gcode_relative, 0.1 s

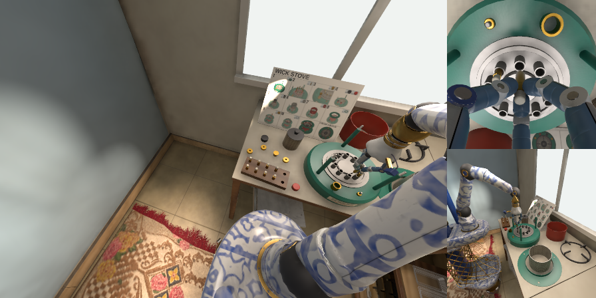R 456 -221 968, -1 0 -100, 51 86 -1, 7, tips 0 -13 146, 9 5 146, -9 5 146. Base. Camera -4 172 1520, 55 18 -81, 32 -95 0

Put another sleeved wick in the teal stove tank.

G91 G1 X0.1 Y-0.3 Z-5.8 A0.0 B0.0 C0.0 S0.0
